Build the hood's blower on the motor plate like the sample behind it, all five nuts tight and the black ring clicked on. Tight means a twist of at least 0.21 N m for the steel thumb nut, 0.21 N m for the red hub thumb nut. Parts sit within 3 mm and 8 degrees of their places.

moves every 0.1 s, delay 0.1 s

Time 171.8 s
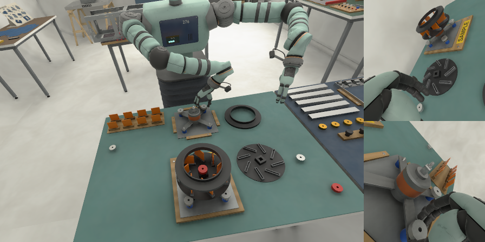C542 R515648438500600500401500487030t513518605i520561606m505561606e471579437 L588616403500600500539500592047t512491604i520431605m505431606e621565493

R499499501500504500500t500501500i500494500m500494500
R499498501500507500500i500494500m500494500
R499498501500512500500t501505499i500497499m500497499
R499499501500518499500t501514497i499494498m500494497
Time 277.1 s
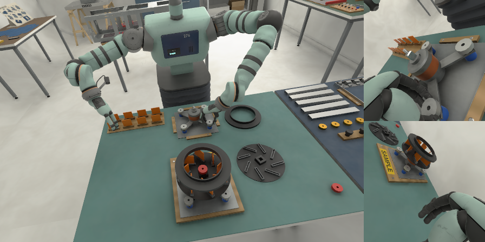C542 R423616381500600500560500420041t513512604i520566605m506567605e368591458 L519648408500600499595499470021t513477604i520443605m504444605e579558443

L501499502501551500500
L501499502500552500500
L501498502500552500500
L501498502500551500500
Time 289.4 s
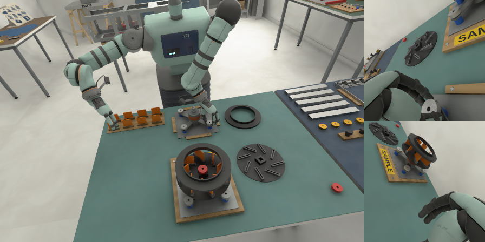C542 R423616381500600500560500420041t513512604i520566605m506567605e368591457 L519648408500600500422500562019t518477605i521445605m506445605e540545441

L501499501500514500500t490468485
L501498501500514500500
L501499501500513500500
L501499501500509500500t488468485
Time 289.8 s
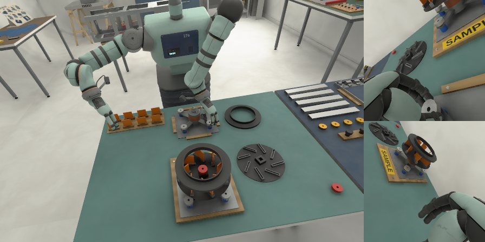C542 R423616381500600500560500420041t513512604i520566605m506567605e368591457 L519648408500600500436500577020t518477605i521445605m506445605e542543442

hold
hold
hold
Lt492474490i498510497m500512495
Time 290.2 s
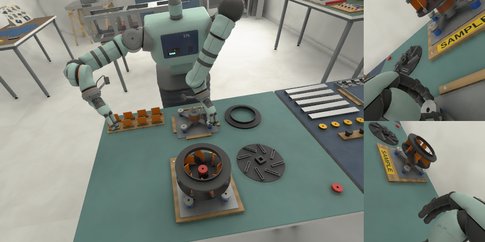C542 R423616381500600500560500420041t513512604i520566605m506567605e368591457 L519648408501600500442500581019t518477604i521446605m505444605e542542442

L502498502t495491498i499503499m500504499
Lt500501500i500499500m500499500
Lt499501500i500499500
Lt499502500i500499500m500498500
L501495502t498502500i500498500m500498500
L501486502t497505500i499495500m500494500
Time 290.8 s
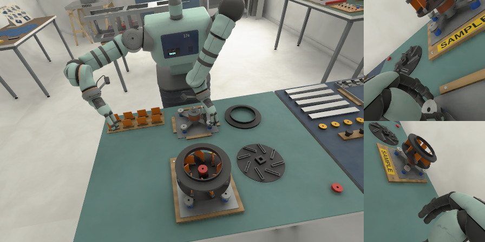C542 R423616381500600500560500420041t513512604i520566605m506567605e368591457 L519648408501600500442500582024t520480605i522444605m505443606e543542442

L503476501t495510499i499489499m501490499
L508463499t495508500i498491500m501493500
L513451497t496504500i499495500
L517446496
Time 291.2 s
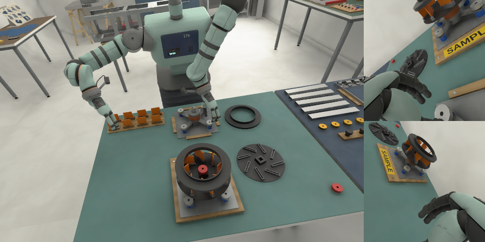C542 R423616381500600500560500420041t513512604i520566605m506567605e368591457 L520638408500600500442500582040t515487604i521435605m505434605e546534446

L519445495
L519444495500500500500e535476525
L519445495e538483523
L519446495e536488522
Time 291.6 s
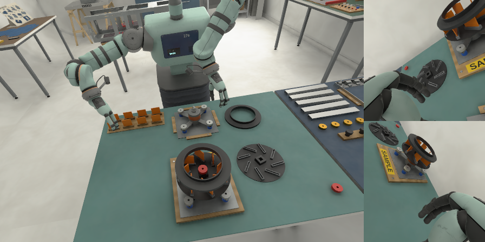C542 R423616381500600500560500420041t513512604i520566605m506567605e368591457 L528614406500600500442500582041t513488605i520434605m506434606e559520458

L518449496e531493519
L514461497e524498513
L509474499
L504486500
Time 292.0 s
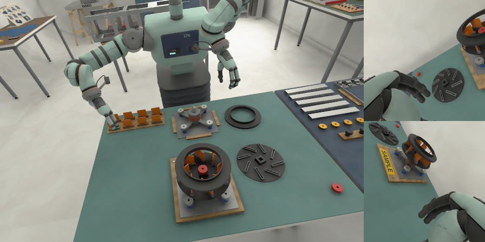C542 R423616381500600500560500420041t513512604i520566605m506567605e368591457 L535594404500600500442500582041t513488605i520434605m506434606e573516467

L502495500
hold
L501499501
hold
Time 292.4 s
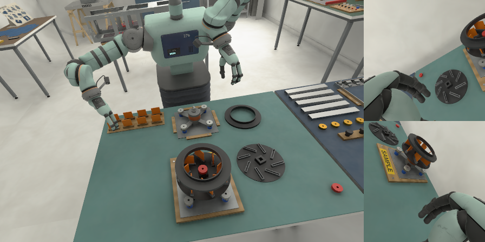C542 R423616381500600500560500420041t513512604i520566605m506567605e368591457 L536590403500600500442500582041t513488605i520434605m506434606e574515468

L500500502500499502500
L496502502501496505500
L491505501503493510500
L486508501504489516500
L481511501506484521500e505514487
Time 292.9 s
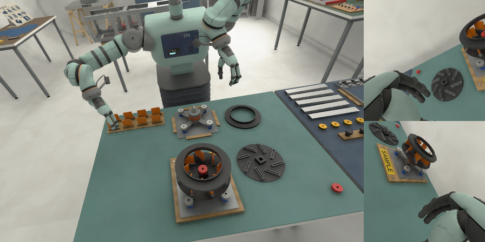C542 R423616381500600500560500420041t513512604i520566605m506567605e368591457 L533592403492600502438494578041t513488605i520434605m506434606e575517467

L477511501509480526500e505517485
L472510500512475530500e508521484
L468507498515469534500e510526482
L466502495519464538500e511530481
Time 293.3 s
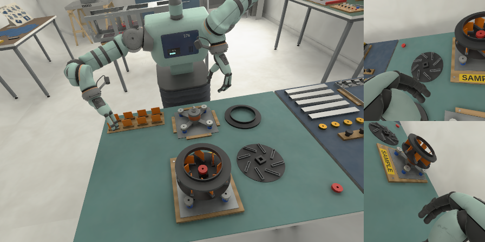C542 R423616381500600500560500420041t513512604i520566605m506567605e368591457 L522597403455589505426459554041t513488605i520434605m506434606e577524461

L467496491524459541500e514534482
L470490486530455543500
L477483479536451545500
L487477469543449547500
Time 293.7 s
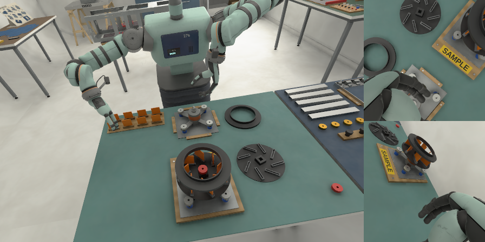C542 R423616381500600500560500420041t513512604i520566605m506567605e368591457 L505595398413548487453412490041t513488605i520434605m506434606e583538454

L501472459549449549500
L517470450554449551500
L534469440555449555500
L546469433549449555500
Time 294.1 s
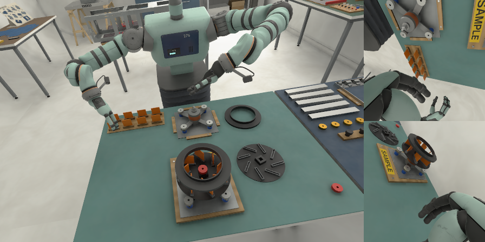C542 R423616381500600500560500420041t513512604i520566605m506567605e368591458 L505583378423512437548445432041t513488605i520434605m506434606e590556450

L546472438537452546500
L537475450525458533500
L528477463516462523500
L523479473511465517500
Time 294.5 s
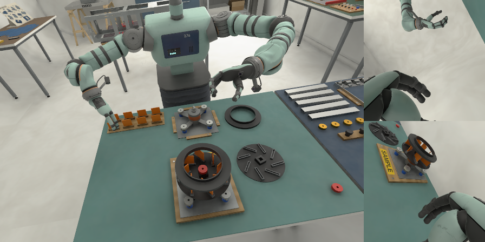C542 R423616381500600500560500420041t513512604i520566605m506567605e368591458 L525571351472520406593529478041t513488605i520434605m506434606e594567451

L524481481509466515500
L525483488509467514500e493495496
L527486494509468513500e493492497
L529489501509469514500e493493496
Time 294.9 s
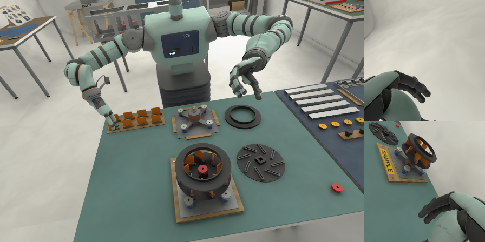C542 R423616381500600500560500420041t513512604i520566605m506567605e368591458 L537564341514534407581550530041t513488605i520434605m506434606e592565450

L531495506510470516500
L534502510513470518500
L536512514517471521500
L536522519521473524500
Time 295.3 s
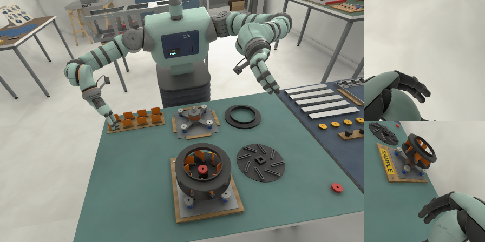C542 R423616381500600500560500420041t513512604i520566605m506567605e368591457 L552564343541555427545558568041t513488605i520434605m506434606e591563449

L532529522523477526500e502509500
L525531524523481525500e503512500
L518529524522485522500e503511501
L512524522520489520500e502510500
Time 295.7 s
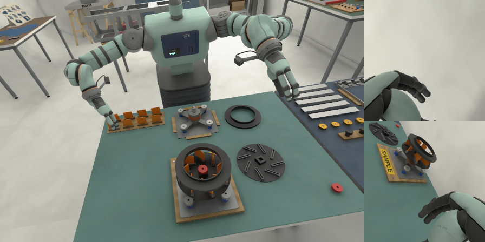C542 R423616381500600500560500420041t513512604i520566605m506567605e368591457 L564578353532588464497539592041t513488605i520434605m506434606e593566450

L508519520517492517500e502509501
L506515519514494514500e502508500
L504510516511495511500e501506500
L502508512509496508500e499505499
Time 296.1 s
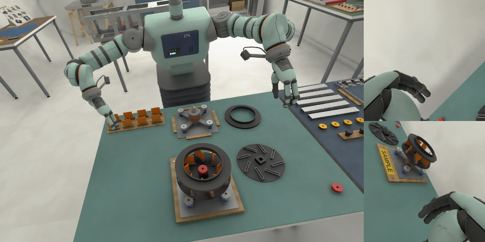C542 R423616381500600500560500420041t513512604i520566605m506567605e368591458 L567587363509599490478512597041t513488605i520434605m506434606e595570451

L501504508506498506500
L501502505503499503500
L501499503
hold
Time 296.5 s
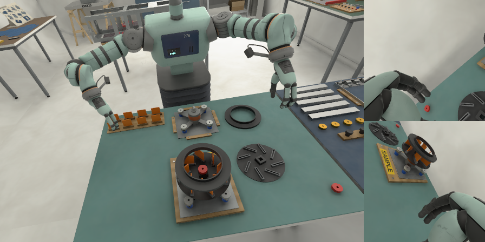C542 R423616381500600500560500420041t513512604i520566605m506567605e368591458 L567591366500600500473500596041t513488605i520434605m506434606e595571451

hold
L499508500
L498521498500498500500t499503500i500496500m500497500
L497535495500497500500
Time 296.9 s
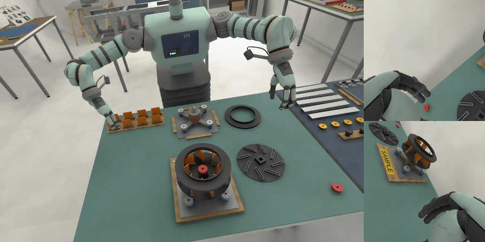C542 R423616381500600500560500420041t513512604i520566605m506567605e368591458 L567593366500600500473500596041t513488605i520434605m506434606e595572451

L496545493500496500500
L495551493500495500500
L495553493500495500500t500501500
L495553492500495500500
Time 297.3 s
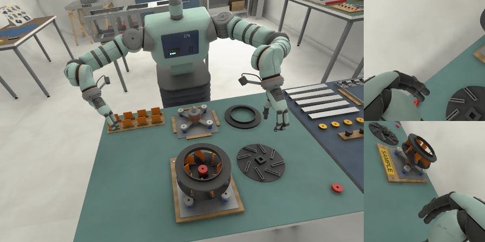C542 R423616381500600500560500420041t513512604i520566605m506567605e368591457 L565614363500600501466499594047t513490605i520430605m506431605e594581450

L495553492499496500500
L495552493499496500500
L495548494500496500500
L497537497500497500500
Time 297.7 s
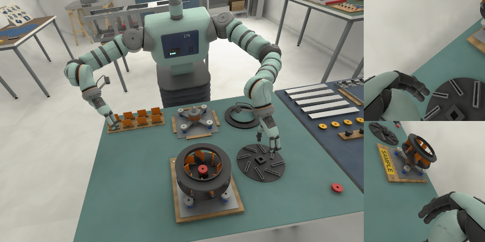C542 R423616381500600500560500420041t513512604i520566605m506567605e368591458 L563638359500600501460499592048t513491605i520430605m506431605e588593448

L499524499
L500511501
L501502502499500500500
hold
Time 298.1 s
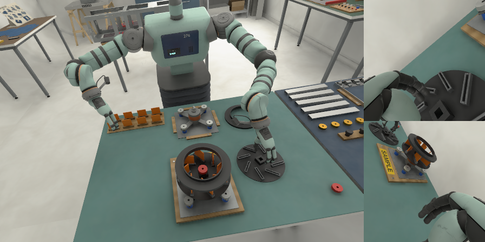C542 R423616381500600500560500420041t513512604i520566605m506567605e368591458 L562648358500600501459499591048t513491605i520430605m506431605e584598447

hold
L500503501t500498500i500503500m500503500
L500507501t500496500i500505500m500505500
L501510501m500505500
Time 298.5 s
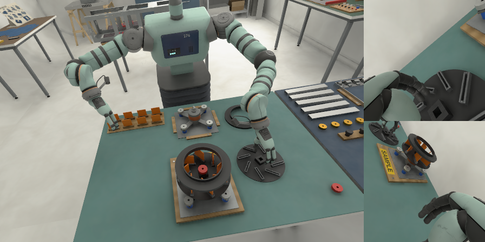C542 R423616381500600500560500420041t513512604i520566605m506567605e368591458 L562649358500600500458500591046t513490605i520431605m506432606e584599448

L500510501t500495500i500505500m500506500
L500508502t500495500i500505500m500506500
L501505502i500505500m500506500
Lt500495500i500505500m500506500
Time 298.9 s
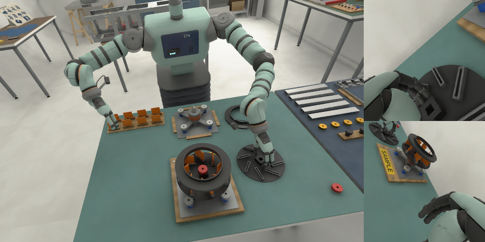C542 R423616381500600500560500420041t513512604i520566605m506567605e368591458 L562653358500600500459500591034t513485605i520438605m506439606e582601448

Lt500495500i500505500m500501500
Lt500495500i500505500
Lt500500499i500505500
Lt500495499i499502500m499504499
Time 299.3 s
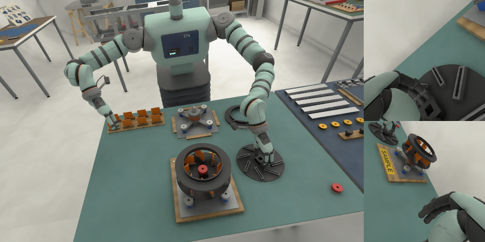C542 R423616381500600500560500420041t513512604i520566605m506567605e368591458 L562654358500600500459500591028t513482605i521442606m506441606e582601448

Lt501488497i499505498m499508498
L500497502t502480495i498508498m499510497
L498489505t502479494i499509497
L493479509500501500500m500509497
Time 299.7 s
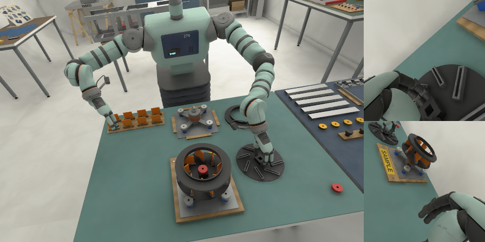C542 R423616381500600500560500420041t513512604i520566605m506567605e368591458 L562653358500600500458500591025t513481604i520443605m505443605e583601448

L482472521500503500500i499510497m500510496e512490503
L472470533500504500500t501481495e515490505
L467472539500505500500
L464474541501506500500
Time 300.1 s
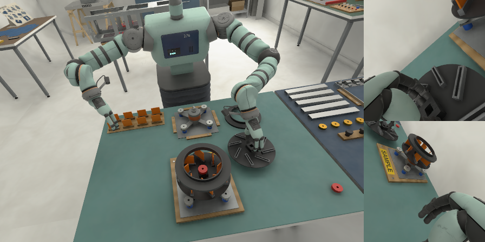C542 R423616381500600500560500420041t513512604i520566605m506567605e368591458 L552642368500600499463501593025t513480604i520443605m505443605e588598450

L463476542501506500500
L463477542501506501500
L463477543501506501500
L463477543501506500500
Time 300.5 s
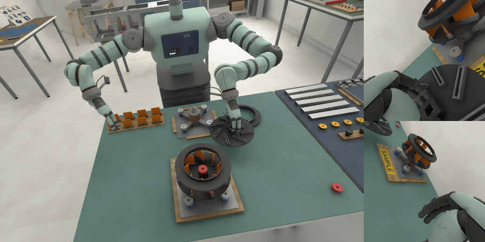C542 R423616381500600500560500420041t513512604i520566605m506567605e368591457 L536632385500600499471501596025t513481604i520443605m505443605e591596451

L463477543501506500500
L462478543501506500500
L462479543501506500500
L462482544501506500500
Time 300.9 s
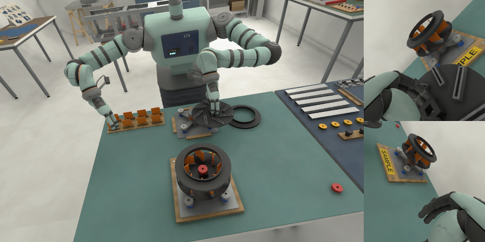C542 R423616381500600500560500420041t513512604i520566605m506567605e368591457 L519623403500600499480501598025t513481604i520443605m505443605e587590447

L464489542501505500500
L468498538501505500500
L478507526
L489513514501502501500
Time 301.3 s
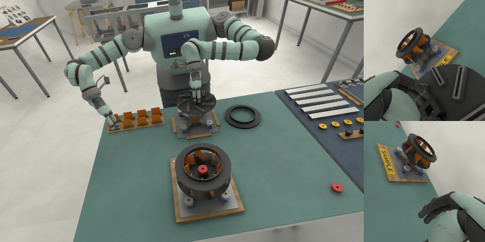C542 R423616381500600500560500420041t513512604i520566605m506567605e368591457 L504621419501600499487501599025t513481604i520443605m505443605e577581441

L497511506
L501505502
hold
hold
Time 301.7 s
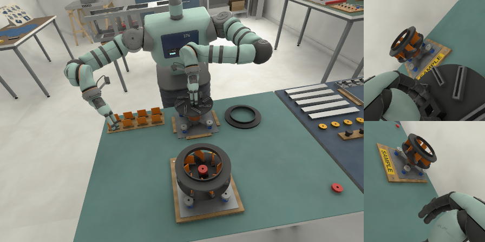C542 R423616381500600500560500420041t513512604i520566605m506567605e368591457 L502625421500600500488500599025t513481604i520443605m505443605e574584440

hold
L500504501500500499500
L500510501
L500512501
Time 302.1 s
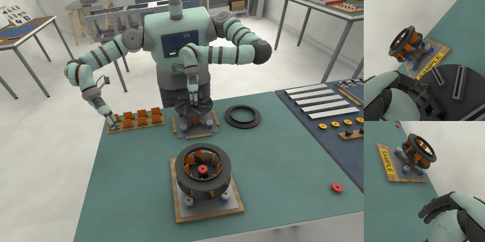C542 R423616381500600500560500420041t513512604i520566605m506567605e368591457 L502627421501600500488500599025t513481604i520443605m505443605e574585440

L501512501
L501512501
L501511502
L501506502
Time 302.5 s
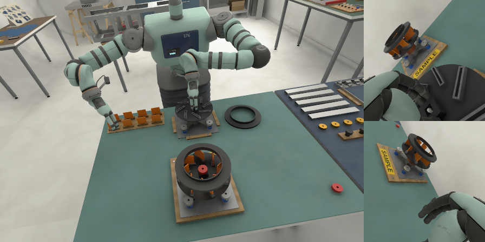C542 R423616381500600500560500420041t513512604i520566605m506567605e368591457 L502633421501600500488500599025t513481604i520443605m505443605e574590441

Le499506501
hold
hold
L501498501500499500500t501485496i499507498m500507497
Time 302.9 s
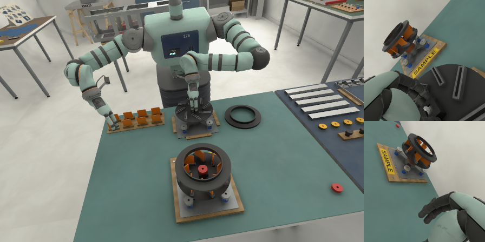C542 R423616381500600500560500420041t513512604i520566605m506567605e368591457 L502634421501600500488500599025t513481604i520443605m505443605e574592441

Lt500495499i500502499m500503499
Lt500501500i500499500m500499500
L500498501t500501500i500499500m500499500
L500497501t500502500i500498500m500498500
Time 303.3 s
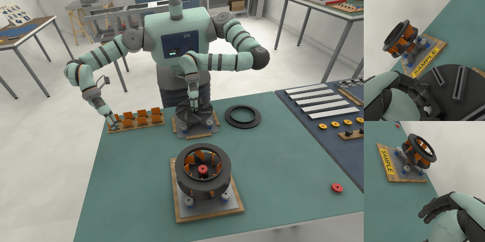C542 R423616381500600500560500420041t513512604i520566605m506567605e368591457 L502634421501600501487500599027t512482605i520442605m505442605e574592441

L501495501t500502500i500497500m500498500
L502485501500501500500t500505500i500494500m500494500
L506474500t500508500i500491500m500490500
L523469496500504500500t500506500i500492500e525487508
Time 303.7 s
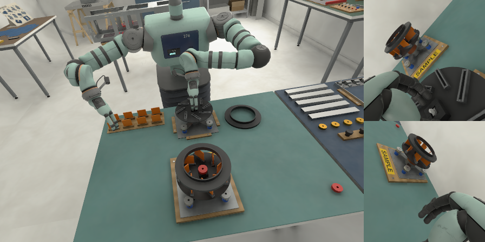C542 R423616381500600500560500420041t513512604i520566605m506567605e368591457 L502630420501600501488500599035t512485605i520438605m506438605e574589440

L541469492500507500500e545496519
L555477490500509500500e557506531
L561487488500510500500
L563492486500511500500
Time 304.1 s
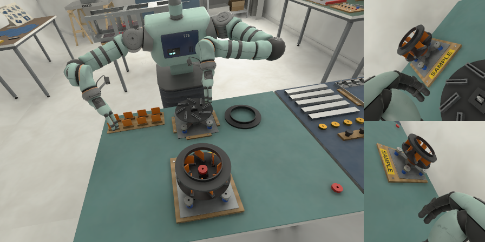C542 R423616381500600500560500420041t513512604i520566605m506567605e368591457 L521619417501600501499499600046t512490605i520431605m506431605e591586449

L563494486500511500500
L563495486499511500500
L563496487499511500500e532501548
L563496487500511499500e525499543
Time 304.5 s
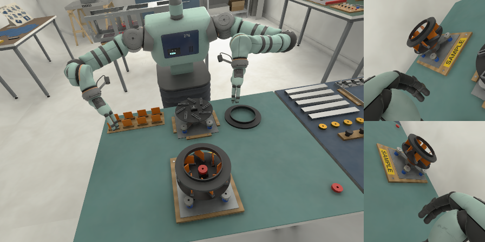C542 R423616381500600500560500420041t513512604i520566605m506567605e368591458 L549617411500600500516500599046t512490605i520431605m506431605e612589471

L563496486500511499500
L562496486499511500500
L558496488499510500500
L545496491499508499500
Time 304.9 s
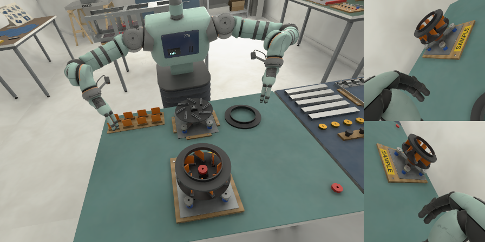C542 R423616381500600500560500420041t513512604i520566605m506567605e368591457 L576616405499600500532500595046t512490605i520431605m506431605e621587488

L531497494500506499500
L515498497500503499500
L504499500
hold
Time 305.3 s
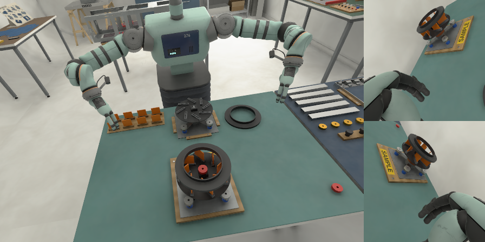C542 R423616381500600500560500420041t513512604i520566605m506567605e368591457 L588615403500600500538500592046t512490605i520431605m506431605e622586492

hold
hold
hold
L499498501
hold
L499499501
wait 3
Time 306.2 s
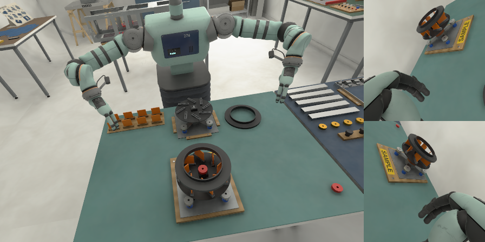C542 R423616381500600500560500420041t513512604i520566605m506567605e368591457 L588615403500600500538500592046t512490605i520431605m506431605e622586492

B500501496
B499506486
B497512471
B495518457
